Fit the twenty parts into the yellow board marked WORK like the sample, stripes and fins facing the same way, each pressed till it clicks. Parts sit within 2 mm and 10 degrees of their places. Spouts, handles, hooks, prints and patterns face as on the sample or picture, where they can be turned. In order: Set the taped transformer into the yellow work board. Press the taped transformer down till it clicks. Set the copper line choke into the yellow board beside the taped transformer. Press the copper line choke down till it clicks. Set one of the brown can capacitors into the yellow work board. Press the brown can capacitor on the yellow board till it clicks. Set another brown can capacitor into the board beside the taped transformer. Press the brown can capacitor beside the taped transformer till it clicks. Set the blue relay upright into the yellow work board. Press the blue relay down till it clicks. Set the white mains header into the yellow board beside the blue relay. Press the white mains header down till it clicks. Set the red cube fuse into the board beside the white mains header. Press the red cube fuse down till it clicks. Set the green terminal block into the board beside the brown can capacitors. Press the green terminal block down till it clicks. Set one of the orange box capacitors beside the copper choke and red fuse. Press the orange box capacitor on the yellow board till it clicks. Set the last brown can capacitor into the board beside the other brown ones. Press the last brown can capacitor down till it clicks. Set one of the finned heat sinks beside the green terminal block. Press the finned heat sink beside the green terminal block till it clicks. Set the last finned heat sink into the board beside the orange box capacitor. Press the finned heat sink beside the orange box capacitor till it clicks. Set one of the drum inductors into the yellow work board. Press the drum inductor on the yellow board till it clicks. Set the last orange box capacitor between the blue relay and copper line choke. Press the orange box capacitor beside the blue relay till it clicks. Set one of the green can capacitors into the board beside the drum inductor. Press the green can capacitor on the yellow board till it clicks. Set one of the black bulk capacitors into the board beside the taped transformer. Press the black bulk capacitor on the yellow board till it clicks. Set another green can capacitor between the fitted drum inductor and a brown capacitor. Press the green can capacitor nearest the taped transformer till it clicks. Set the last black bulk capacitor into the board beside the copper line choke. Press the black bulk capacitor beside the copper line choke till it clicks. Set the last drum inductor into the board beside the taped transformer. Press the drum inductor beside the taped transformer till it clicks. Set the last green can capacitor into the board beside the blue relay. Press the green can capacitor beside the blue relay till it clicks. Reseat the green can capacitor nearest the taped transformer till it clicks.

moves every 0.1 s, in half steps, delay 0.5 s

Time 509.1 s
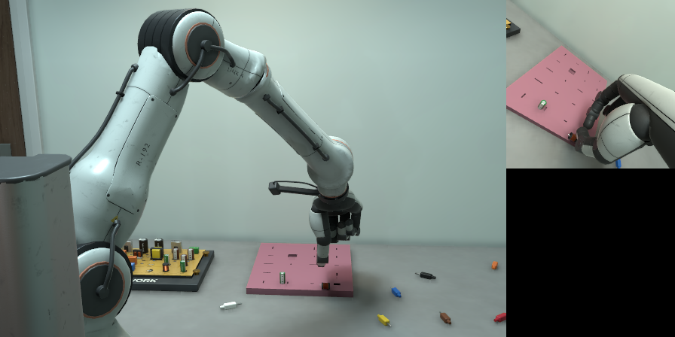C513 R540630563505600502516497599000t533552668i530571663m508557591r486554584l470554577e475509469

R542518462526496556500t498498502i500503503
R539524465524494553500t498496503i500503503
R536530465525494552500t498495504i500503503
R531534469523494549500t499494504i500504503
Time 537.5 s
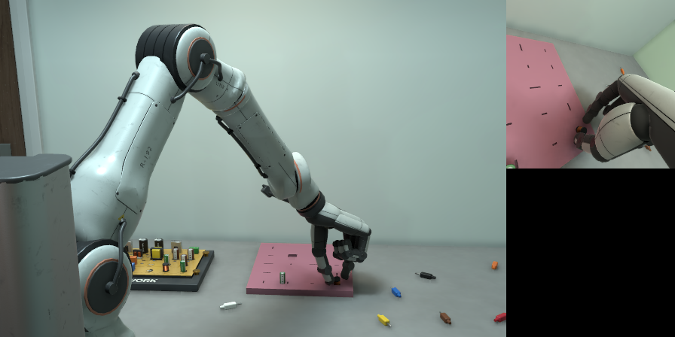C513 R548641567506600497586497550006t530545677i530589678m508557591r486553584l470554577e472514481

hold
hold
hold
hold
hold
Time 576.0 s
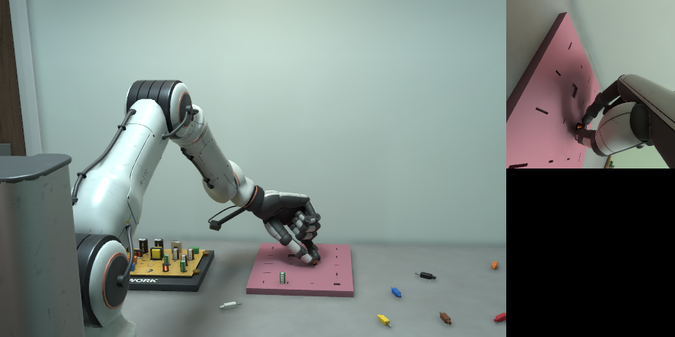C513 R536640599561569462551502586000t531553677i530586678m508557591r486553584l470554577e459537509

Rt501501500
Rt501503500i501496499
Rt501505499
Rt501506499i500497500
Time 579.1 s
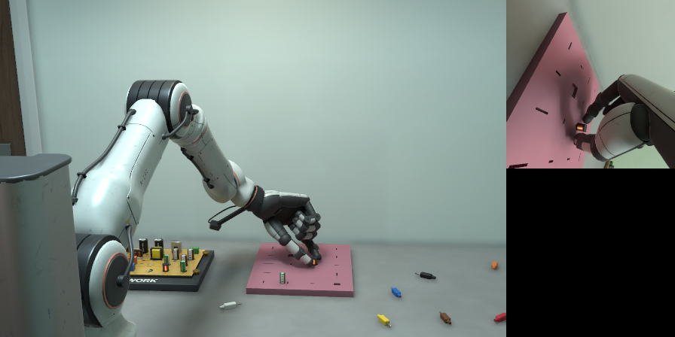C513 R536640599561569462551502586007t530545678i530591679m508557591r486553584l470554577e459537509

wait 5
R502496499
R502490499
R499484498
R499478498
R499476498
R500476497500498500500
R502480496503486503500
R502486493506476508500
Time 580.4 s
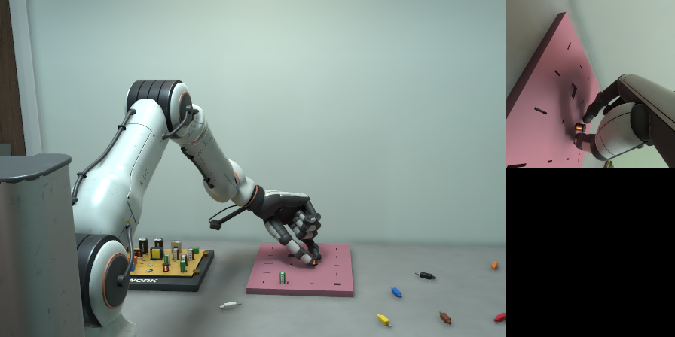C513 R536639599561569462551502586007t530545678i530590678m508557591r486553584l470554577e459536508

R501490492509472508500
R501492492508472509500
R501494492507472512500
R504492492509472514500
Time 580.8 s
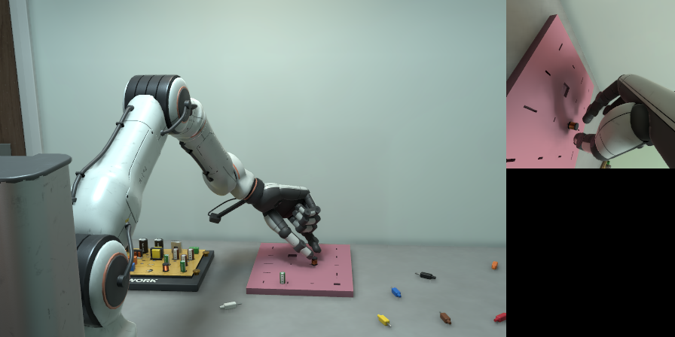C513 R536634600562569463549502587007t530545678i530590678m508557591r486553584l470554577e459532505

R504492492509472514500
R504492492509472514500
R505494493508472516500
R505494493507472518500
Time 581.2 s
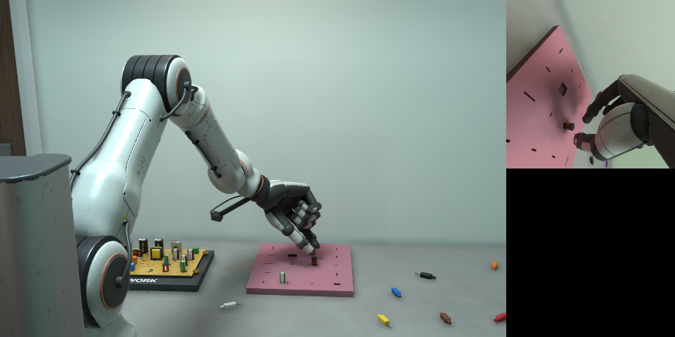C513 R536633599564574480530500595007t530545678i530590678m508557591r486553584l470554577e461523497

R506496492504472517500
R506496495504472517500
R505496496504472517500
R506498495503474516500
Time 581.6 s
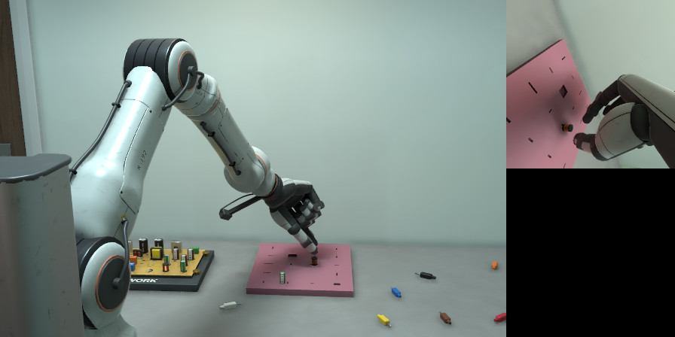C513 R537631599559581498509496600007t530545678i530590678m508557591r486553584l470554577e465518490

R507498496500474516500
R506500498500472516500
R506500498499470517500
R506502498496470517500
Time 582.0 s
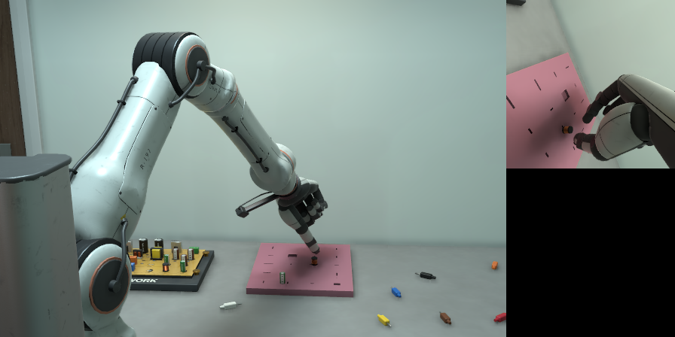C513 R537631599548587512488493599007t530545678i530590678m508557591r486553584l470554577e471517486

R507502499494470515500
R506504500495472512500
R504502502492472512500
R504504502491472511500
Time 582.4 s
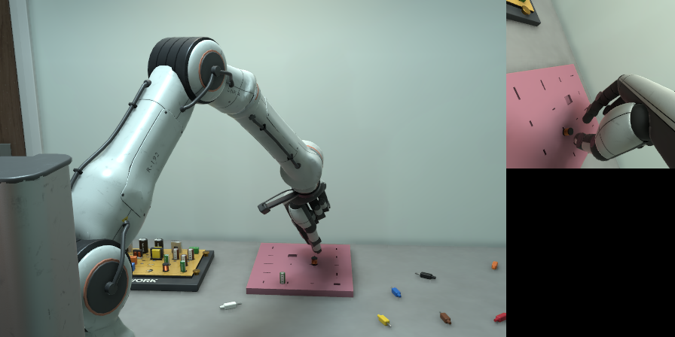C513 R537632599535591520469491595007t530545678i530590678m508557591r486553584l470554577e478521486

R504506502489472509500
R503506503486472509500
R503504503485474507500
R501506502487476506500
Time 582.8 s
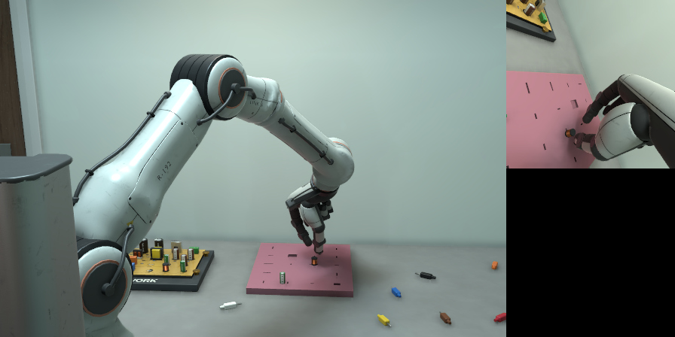C513 R538632600522595522449491586007t530545678i530590678m508557591r486553584l470554577e486529489

R498504501491486502500
hold
R497496500500500500500
R499498498
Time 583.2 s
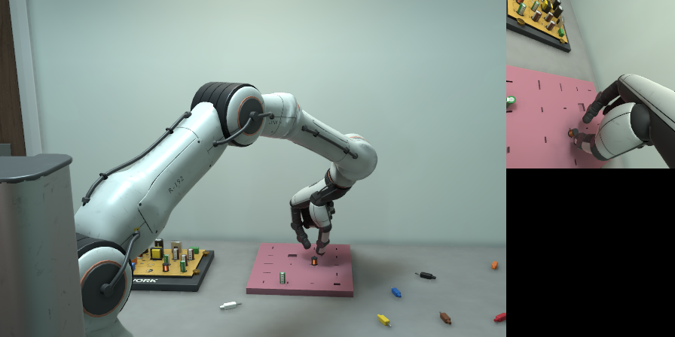C513 R538634600511598517432495573007t530545678i530590678m508557591r486553584l470554577e492544495

hold
hold
R499504498
R500512500
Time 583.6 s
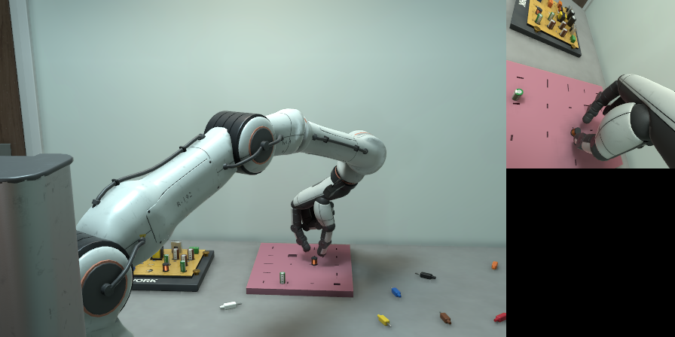C513 R538635600509599512426498567007t530545678i530590678m508557591r486553584l470554577e494550498

R500520500
R500520500
R499516498
R499512498
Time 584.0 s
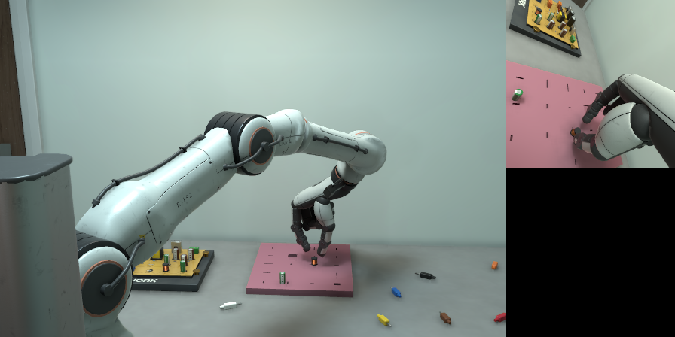C513 R538635600508599513426498567007t530545678i530590678m508557591r486553584l470554577e494551498

hold
R499500498
hold
hold
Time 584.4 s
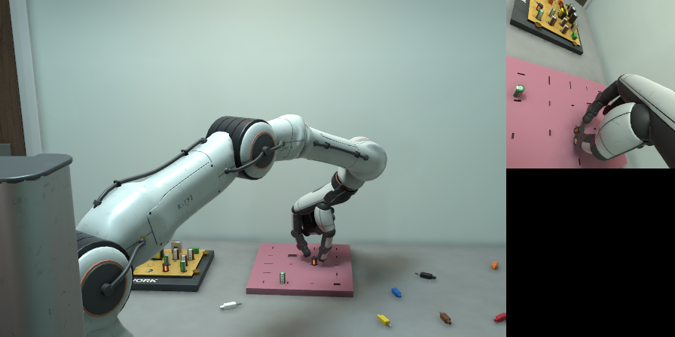C513 R539639601508599512426498567007t530545678i530590678m508557591r486553584l470554577e495553499

hold
hold
R496498498
hold
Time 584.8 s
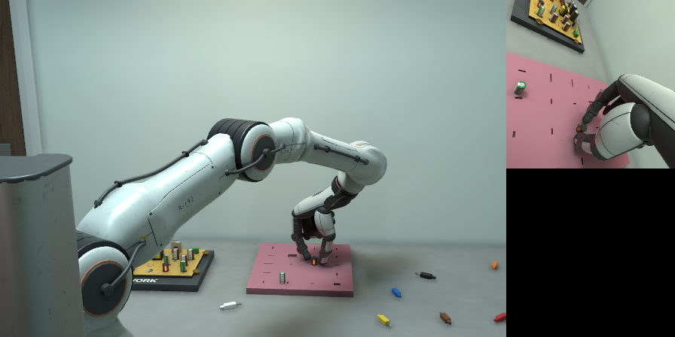C513 R539641601508599513426498567007t530545678i530590678m508557591r486553584l470554577e495554499

hold
hold
R500498497
hold
R500498497
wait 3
Rt500506499i501498500
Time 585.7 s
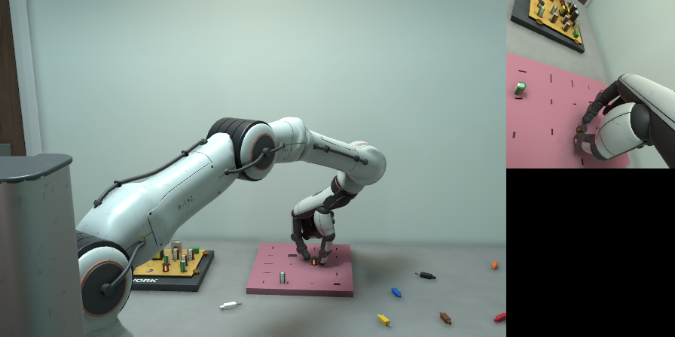C513 R539641601508599513426498567007t530545678i530590678m508557591r486553584l470554577e495554499

hold
Ri501498500
Rt500502500i500498500
Ri500498500
Ri500498500
Ri500498500
